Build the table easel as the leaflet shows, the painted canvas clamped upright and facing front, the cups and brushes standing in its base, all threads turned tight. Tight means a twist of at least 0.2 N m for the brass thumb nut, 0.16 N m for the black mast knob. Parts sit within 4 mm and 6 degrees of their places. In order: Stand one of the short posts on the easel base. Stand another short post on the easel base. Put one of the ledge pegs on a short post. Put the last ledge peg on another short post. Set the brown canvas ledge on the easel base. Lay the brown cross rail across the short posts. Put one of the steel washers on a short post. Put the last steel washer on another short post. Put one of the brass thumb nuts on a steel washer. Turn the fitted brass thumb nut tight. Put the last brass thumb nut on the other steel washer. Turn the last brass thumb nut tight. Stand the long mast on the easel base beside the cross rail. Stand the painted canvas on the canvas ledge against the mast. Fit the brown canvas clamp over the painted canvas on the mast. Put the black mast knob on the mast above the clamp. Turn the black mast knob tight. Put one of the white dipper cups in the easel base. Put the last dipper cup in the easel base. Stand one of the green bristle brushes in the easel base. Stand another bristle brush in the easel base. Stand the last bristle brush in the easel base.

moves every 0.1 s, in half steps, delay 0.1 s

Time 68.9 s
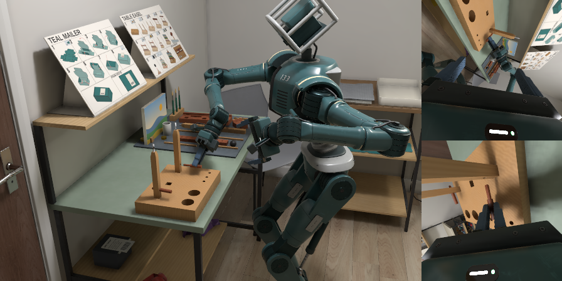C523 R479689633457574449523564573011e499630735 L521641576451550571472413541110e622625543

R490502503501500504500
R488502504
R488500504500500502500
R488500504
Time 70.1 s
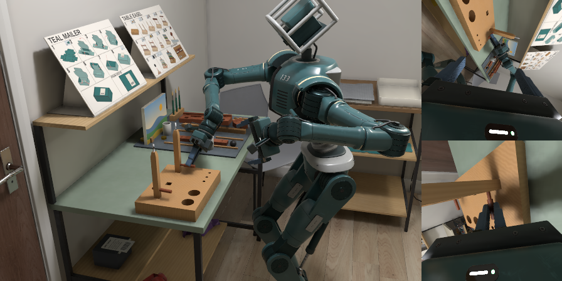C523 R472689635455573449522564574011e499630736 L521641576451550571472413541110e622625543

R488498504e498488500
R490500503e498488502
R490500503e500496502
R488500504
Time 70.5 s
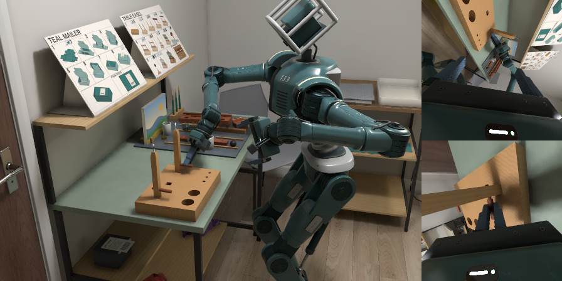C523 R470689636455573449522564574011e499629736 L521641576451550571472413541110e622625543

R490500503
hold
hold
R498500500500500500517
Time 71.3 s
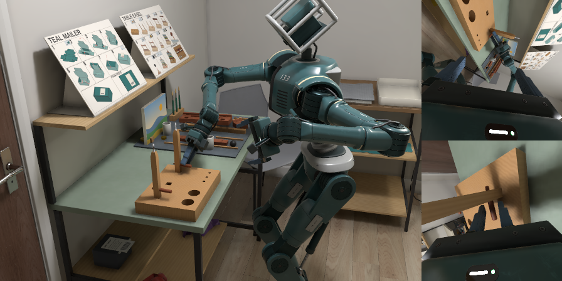C523 R468689636455573449522564573028e499629737 L521641576451550571472413541110e622625543

R509486509
R514474516
R519468522
R519472522
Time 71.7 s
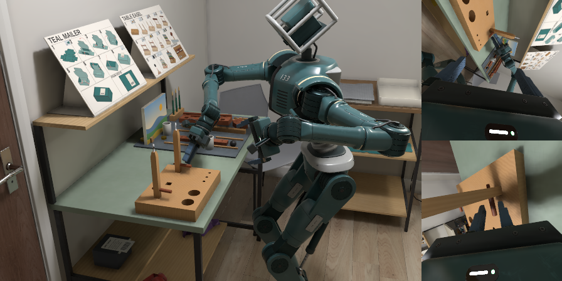C523 R470685639455573449522564573028e499627739 L521641576451550571472413541110e622625543

R512482513
R504494503
hold
hold
R509496523509488505540e502474518
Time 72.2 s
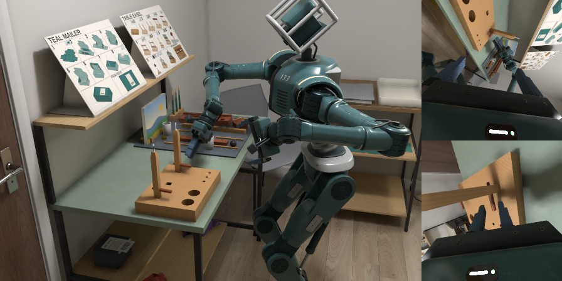C523 R473682641455574449522564573028e500625743 L521641576451550571472413541110e622625543

R518492546519476510540
R522490558524472513540
R524492557522470513540
R524492557522470511500
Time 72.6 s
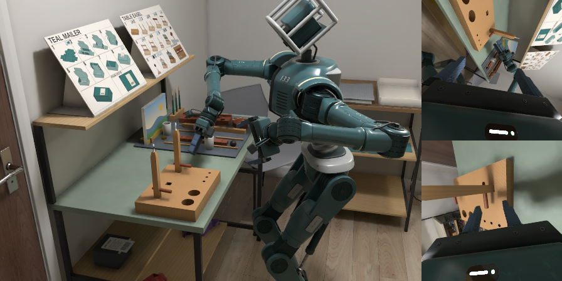C523 R476681649458576451508557582051e501619748 L521641576450550571472413541110e622626543

R522492558522470511500e519456538
R521492556522470511500
R520494558521470509500
R520494558521470509500
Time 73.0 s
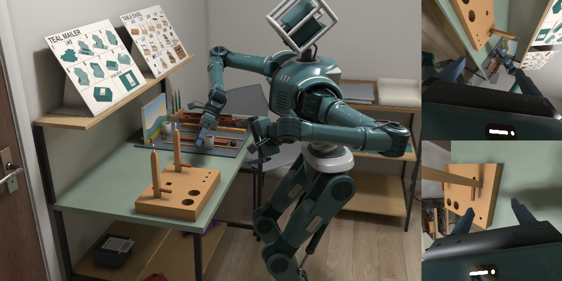C523 R480679661461580454484543589082e505610757 L521641576451550571472413541110e622625543

R520494558521468509500e527466539
R520494558521468509500e529466539
R518494558519468510500e533470538
R516496558519468508500e535476540
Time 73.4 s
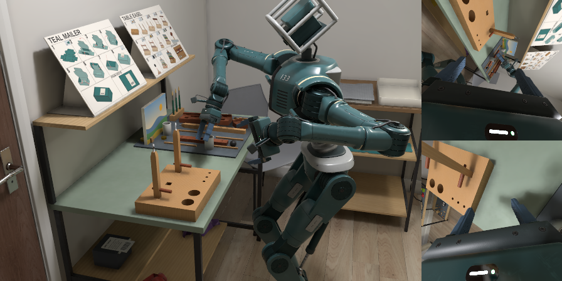C523 R485677673465584458461527588082e511604766 L521641576451550571472413541110e622625543

R514496559519468508500e538478541
R514498559519468508500e537484539
R512498561519468508500e540500545
R512498561519466508500e543512551
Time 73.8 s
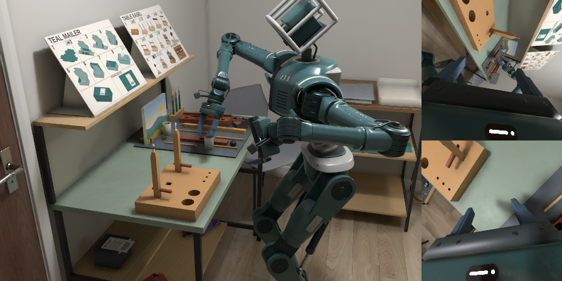C523 R488677686470587462440513579082e519599775 L521641576451550571472413541110e622625543

R510500561517466506500e545524553
R508500561517466506500e544528547
R508500561517466506500
R508500561517464506500
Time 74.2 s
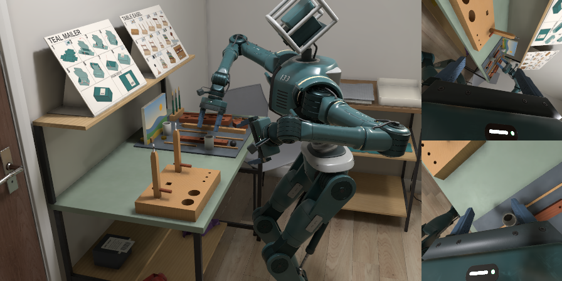C523 R490676699474590466422501562082e529604785 L521641576451550571472413541110e622625543

R506502562517464506500
R504502564517464506500e547530532
R502504564515464504500
R501504566515464504500
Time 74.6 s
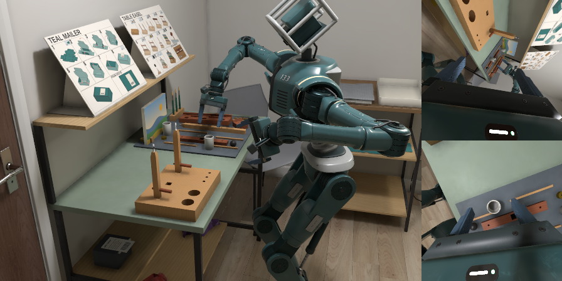C523 R492676712478593471409491539082e539608793 L521641576451550571472413541110e622625543

R498504565515464504500
R498506565515464504500
R496506565514464502500
R494506565514464502500
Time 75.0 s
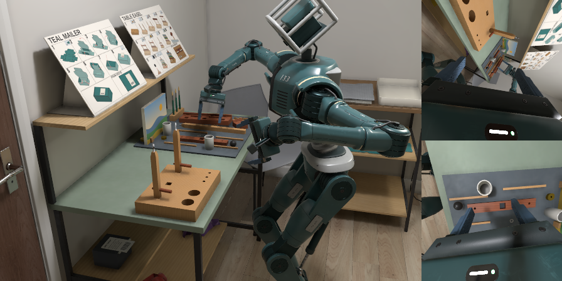C523 R492677726483595475402486513082e548613797 L521641576451550571472413541110e622625543

R494506565512464502500
R495508567512464502500
R493508568512464502500
R491510568512464500500
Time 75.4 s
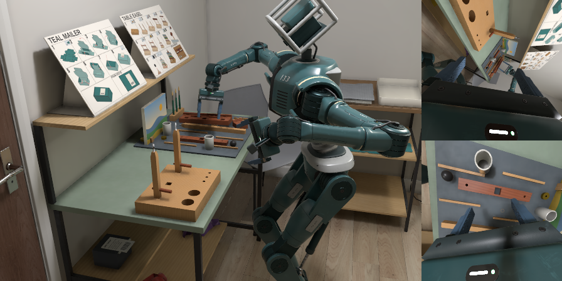C523 R491679740487597480402484486082e555616800 L521641576451550571472413541110e622625543

R491510568512462500500
R489512568510462501500
R487510568510462501500
R485512569510464499500
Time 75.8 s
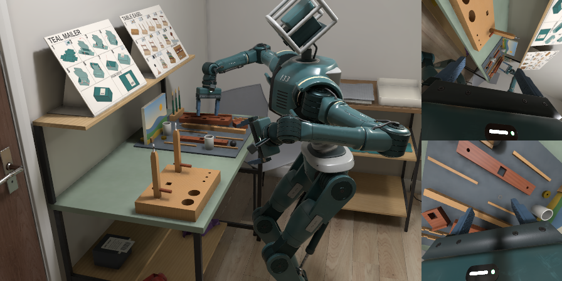C523 R489681754492598484410486458082e558618800 L521641576451550571472413541110e622625543

R487512568510464499500
R485512569510462499500
R485512569510462499500
R483514569510462499500
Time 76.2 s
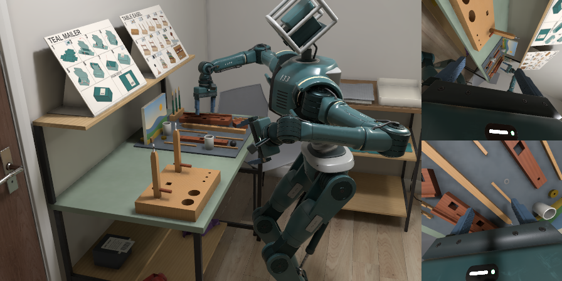C523 R486683769496599489425490435082e558619800 L521641576451550571472413541110e622625543

R483514569508462497500
R483514569508462497500
R483514567508464497500
R484512561506468497500e475490491
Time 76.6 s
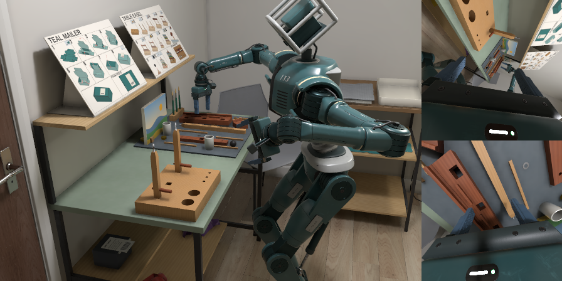C523 R482686784501600494446496416082e555618800 L521641576451550571472413541110e622625543

R484510550506472497500
R489506536504480499500
R495504523504488499500
R498502512502494500500
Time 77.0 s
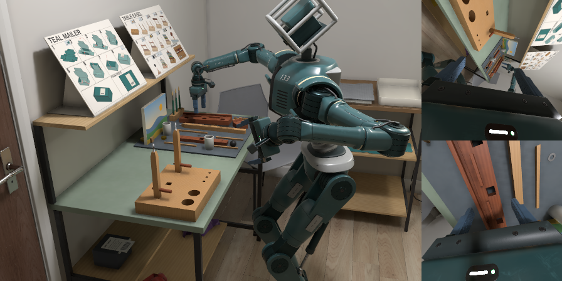C523 R479689795504600498464499407082e551617798 L521641576451550571472413541110e622625543

R499502506502496500500
hold
R500500500500500500500
hold
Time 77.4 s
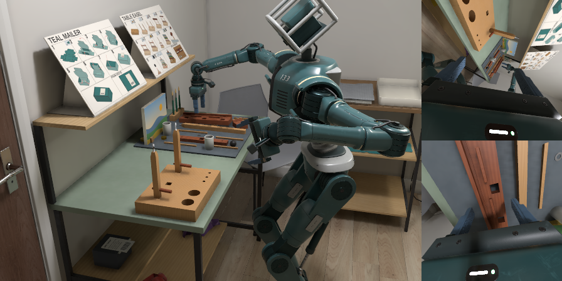C523 R479689796504600499467500406082e550617798 L521641576451550571472413541110e622625543

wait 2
R500520502500500498500
R500538502499500496500
R500544502
R502538500
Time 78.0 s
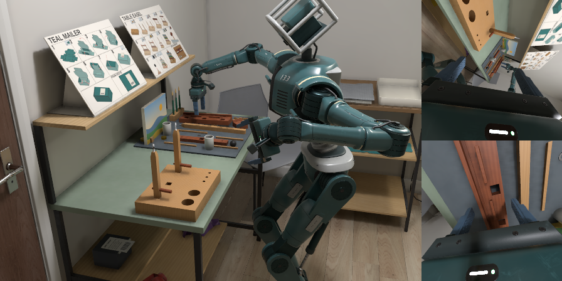C523 R479693797505600499467501406082e549617798 L521641576451550571472413541110e622625543

R502532500
R502526500
R502526500
R502524500
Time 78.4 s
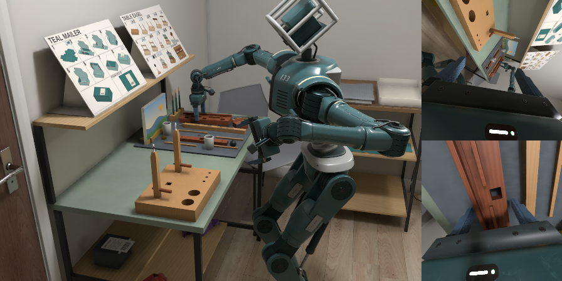C523 R480700797506600499467501406082e547618797 L521641576451550571472413541110e622625543

R500516500
hold
hold
hold
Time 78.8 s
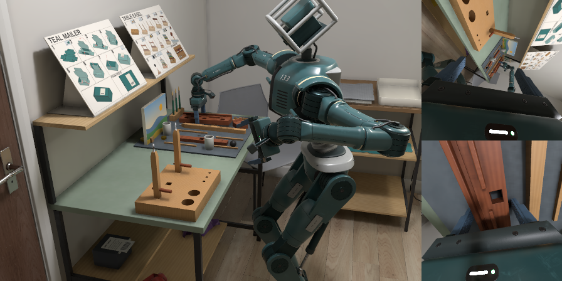C523 R480703797506600499467501406082e546619797 L521641576451550571472413541110e622625543

R500500500500500500460
R500500500500500500460
R500500500500500500460
R500500500500500500460
R500500500500500500490
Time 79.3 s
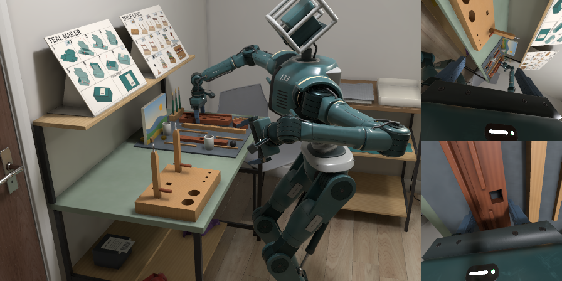C523 R480703797506600499467501406066e546619797 L521641576451550571472413541110e622625543

R500500500500500500490
R502494500500498498490
R502486500
R500480498
R500476498
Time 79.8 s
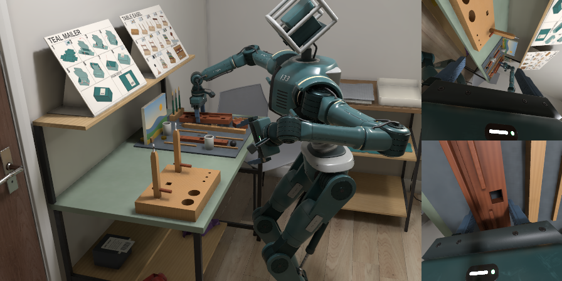C523 R480702797506600499468501405066e546619797 L521641576451550571472413541110e622625543

R500474500
R500472500
R500476500
R500486500
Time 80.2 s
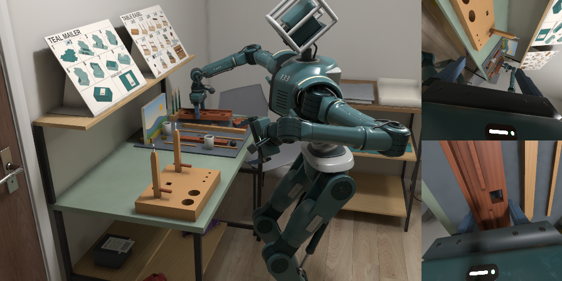C523 R480697797506600499468501405066e548618797 L521641576451550571472413541110e622625543

R500494500
hold
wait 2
R493472475498516500500
R485448449498532502500
